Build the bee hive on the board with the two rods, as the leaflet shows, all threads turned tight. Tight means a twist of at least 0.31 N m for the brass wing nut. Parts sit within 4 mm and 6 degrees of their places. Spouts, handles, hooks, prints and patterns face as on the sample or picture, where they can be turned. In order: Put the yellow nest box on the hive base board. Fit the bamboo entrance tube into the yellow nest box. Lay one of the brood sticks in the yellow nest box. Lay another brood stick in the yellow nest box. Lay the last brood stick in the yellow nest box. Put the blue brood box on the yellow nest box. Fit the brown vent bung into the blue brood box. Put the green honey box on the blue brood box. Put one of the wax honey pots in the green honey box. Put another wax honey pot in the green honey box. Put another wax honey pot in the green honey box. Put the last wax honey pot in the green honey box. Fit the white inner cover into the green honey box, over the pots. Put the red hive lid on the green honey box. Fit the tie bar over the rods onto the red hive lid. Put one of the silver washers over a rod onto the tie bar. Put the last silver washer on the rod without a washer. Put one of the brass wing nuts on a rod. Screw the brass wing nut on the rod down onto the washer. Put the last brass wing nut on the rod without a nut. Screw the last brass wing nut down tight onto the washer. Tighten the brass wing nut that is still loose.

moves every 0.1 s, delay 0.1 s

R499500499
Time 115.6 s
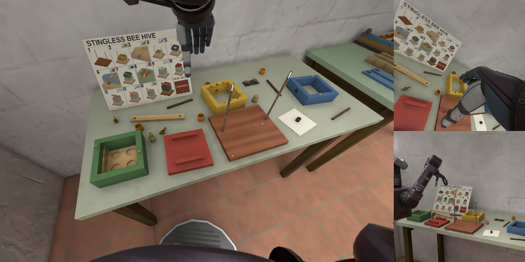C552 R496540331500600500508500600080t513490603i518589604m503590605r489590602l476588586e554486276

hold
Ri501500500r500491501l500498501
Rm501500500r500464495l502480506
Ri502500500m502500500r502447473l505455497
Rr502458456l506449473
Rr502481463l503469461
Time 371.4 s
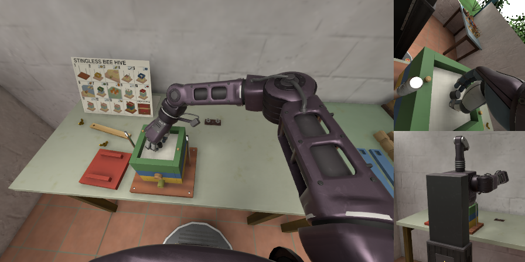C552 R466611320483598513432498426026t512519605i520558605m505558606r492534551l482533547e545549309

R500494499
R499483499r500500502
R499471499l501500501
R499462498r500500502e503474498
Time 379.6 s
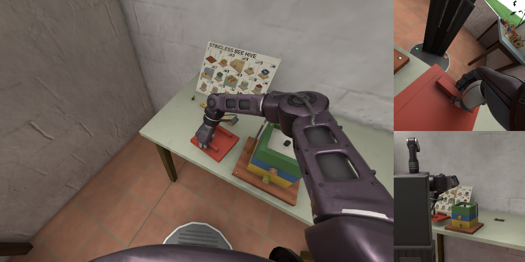C552 R511633336515598516435522428012t513526604i519551604m505551605r492533550l482533545e559556306

R498468500500518500500
R498468500500519499500i499490497r499501499l500501499
R498468499500520499500
R499468500501520500500
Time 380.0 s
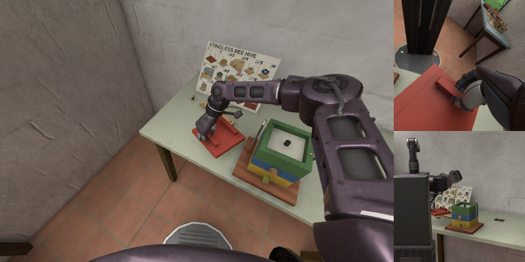C552 R511619336519598511417522448012t513526604i520551605m506551605r492534548l482534544e565546304

R499468500501520500500e511473494
R499469499500520500500r500501499l500501499e509474494
R498469499500520500500e508474493
R498469499500519499500e507475492
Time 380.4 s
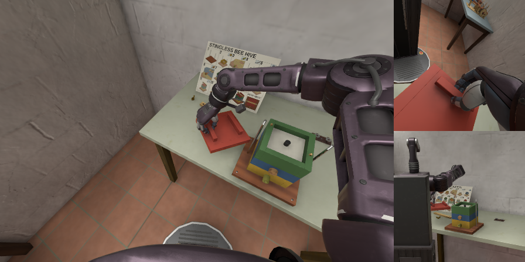C552 R511607337521598506406522474012t513526604i520551605m506551605r491535548l482535543e569535302

R499468500500519499500e505474492
R499468500500520499500e504473491
R499469499500520500500e503473490
R499468499500520500500e502473489
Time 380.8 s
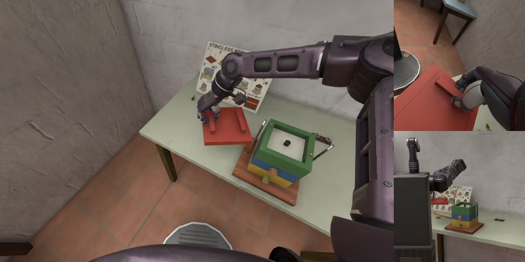C552 R511594337522598500402522502012t513526604i520551605m506551605r491535547l482535543e571524298

R499468499500520499500e500472488
R500470500500519499500e500474488
R503473500500519499500e501475487
R508477499500520499500e506481486
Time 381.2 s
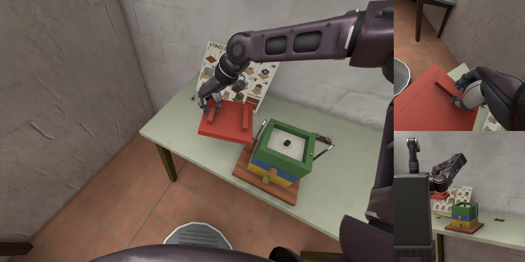C552 R512582337521598494407522529012t513526604i520551605m506551605r491535547l482535543e572514293

R514484498500520499500e512489486
R520490498500519500500e517494486
R526495499500519500500e521499486
R529498498500520499500e524505486
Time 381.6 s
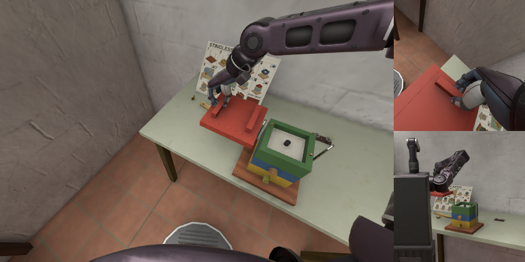C552 R519578337518598489417521552012t513526604i520551605m506551605r491535547l482535543e576511288

R529499498500520499500e525509486
R528499498500519499500e523508486
R529499498500519499500e521508486
R529498498500520499500e520507485
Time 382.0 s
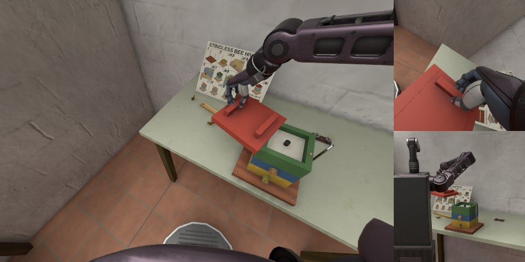C552 R531578336515598484435522573012t513526604i520551605m506551605r491535547l482535543e586514283

R529498498499520500500e520509485
R529499498499519500500e518509485
R530499498500520499500
R529498498500520499500
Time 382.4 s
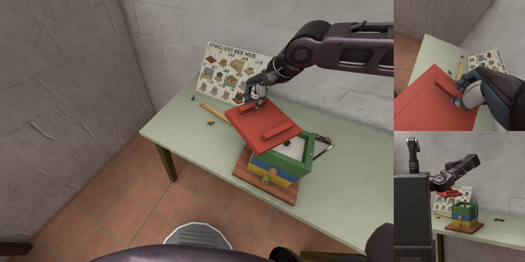C552 R546578336509598481462521590012t513526604i520551605m506551605r491535547l482535543e596518275

R528498497500519499500e515510486
R529499498500519499500e515511486
R530499498499520500500e512507486
R529499498499520500500e509503487
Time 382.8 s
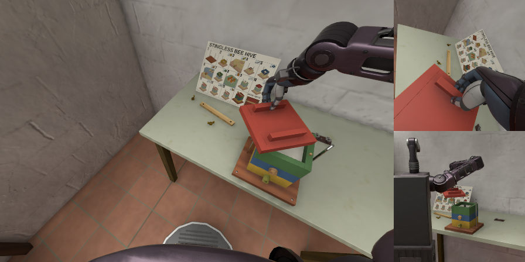C552 R559578335503598479489521597012t513526604i520551605m506551605r491535547l482535543e602521269

R527499498500520499500e508502488
R526500498500520499500e507503490
R525500498500520500500e506502490
R525501498499519500500
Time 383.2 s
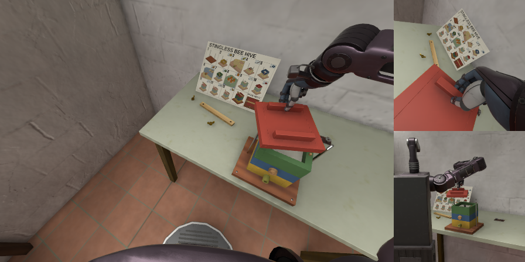C552 R570578335496598479517521596012t513526604i520551605m506551605r491535547l482535543e605522264

R525500498499519499500
R524501498500518499500
R523500498500516500500
R520500498500512500500
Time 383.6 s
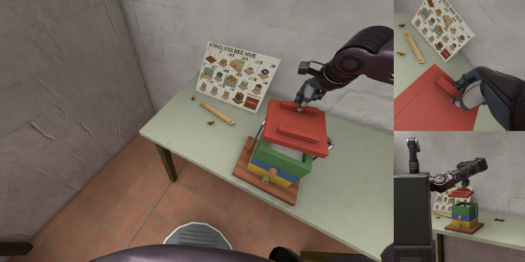C552 R581579334491598481542521588012t513526604i520551605m506551605r491535547l482535543e607524262

R517500498499508500500
R511500498499504500500
R505499499
hold
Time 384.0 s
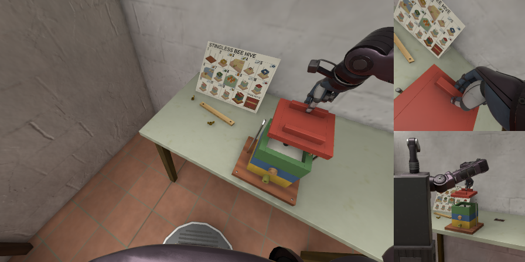C552 R586579334490598481548522585012t513526604i520551605m506551605r491535547l482535543e608525260

R499498499
Rt503525489m499489496r500501499
hold
hold
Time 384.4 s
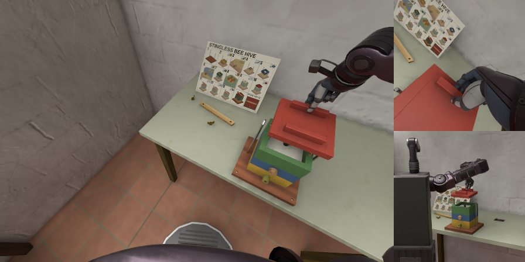C552 R586579334490598481548521585012t513526604i520551605m506551605r492536547l482535543e608525260

R500506500498501501500
R500514500497501502500e499503505
R500521500497501502500e499504506
R499524500498501501500e501510505
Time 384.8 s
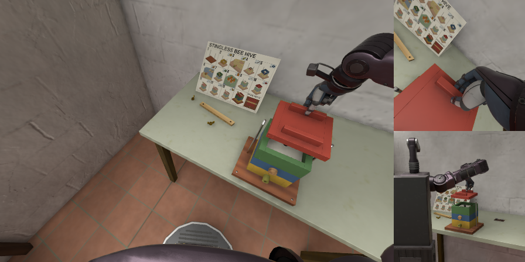C552 R587583334488597479549524584012t513527604i520551605m506551605r492536547l482535542e608526261

R499525500e502515505
R499524499
R499520499
R498514499
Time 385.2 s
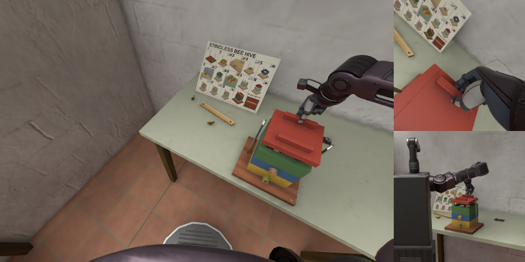C552 R587595334488597478549525583012t513527604i520551605m506551605r492536547l482535542e608531263

R498507499e502509500
Re502507499
R499500499
R499499499
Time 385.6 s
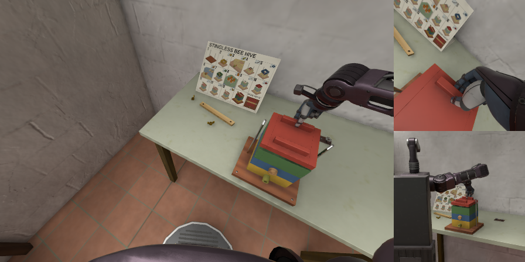C552 R587597334488597478549525583012t513527604i520551605m506551605r492536547l482535542e608534264

hold
hold
hold
hold
R498498499
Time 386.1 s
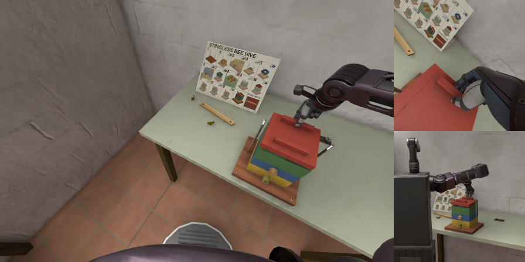C552 R587597334488597478549525583012t513527604i520551605m506551605r492536547l482535542e608534263

hold
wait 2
R499500499499499500500
R499501499499498499500
R499502499
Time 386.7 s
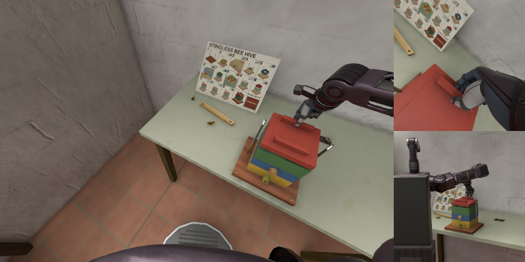C552 R587597334488597478549526583012t513527604i520551605m506551605r492536547l482535542e608534264

R498503499
R498504499
R499504499
hold
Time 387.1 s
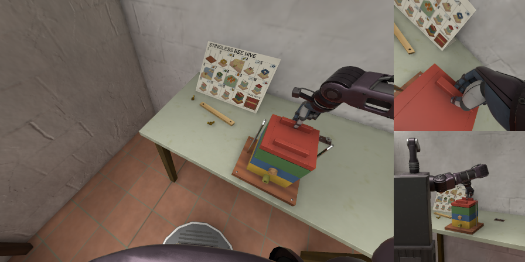C552 R587599334489597477548525584012t513527604i520551605m506551605r492536547l482535542e608534264

R499500499
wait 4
R499500499t502520493i498492497m499492497
Rt501507498i499497499m500497499
Rt500499500i500501500m500501500
Rt500497500i501503500m500503500
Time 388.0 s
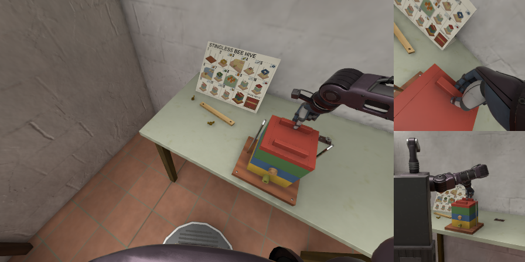C552 R587600334489597477548525584013t513525604i520551605m506551606r492536547l482535542e608535264

Rt500496500i501505500m500505500
Rt500493500i500509500m500509500r500500503l500499501
Rt500495500i499506500m500507500r500499503l500499504
Rm500503500r500498506
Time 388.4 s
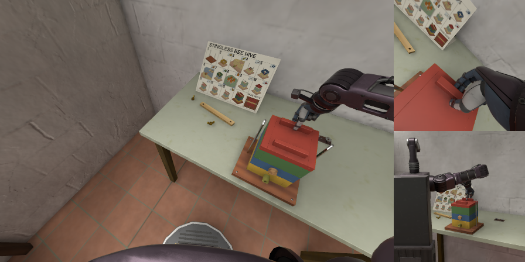C552 R587600334489597477548526584025t513520605i520557605m506558605r492535548l482534543e608535264

Ri500503501m500501500r500500504l501499505
Rr500500503
R499498500r500500502l500499503
R499488500t500501500
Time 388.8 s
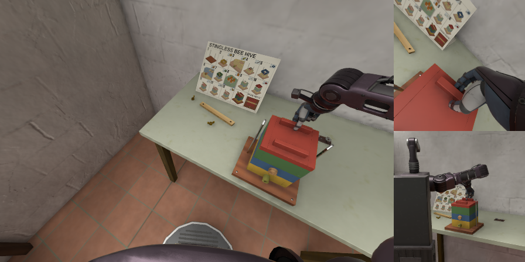C552 R587600334489597477548526584029t513518604i520559605m506560605r492535553l482533549e608535264

R499476500r500500502l500500501
R499464499i500499500r500500501
R499460499
R499472499
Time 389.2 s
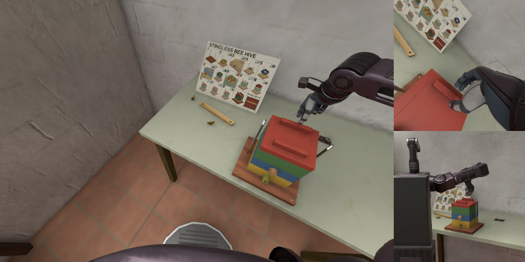C552 R587589334489597477548526584029t513519604i520561606m506560605r492534555l482533550e608532263

hold
hold
hold
hold
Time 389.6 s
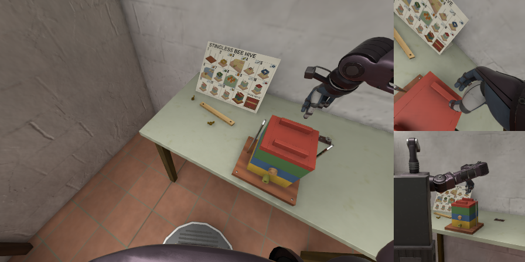C552 R587585334489597477548526584028t513519604i520560606m506560605r492534555l482533550e608530262

hold
B501502498
B504509493
B508519485
B513530476
